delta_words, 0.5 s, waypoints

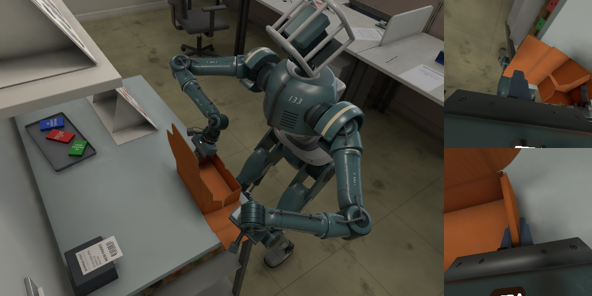R -54 959 893, -45 86 -26, -49 0 87, 9. L 134 908 560, 3 94 35, -72 -22 65, 0. Base. Camera 983, 5 70 72, 100 -7 0

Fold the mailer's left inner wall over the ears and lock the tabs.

R left 2 down 3 tipnear 1 tipleft 1 close 1 L right 9 down 30 near 18 tipnear 16 cw 13 tipleft 4 open 1 B500500500
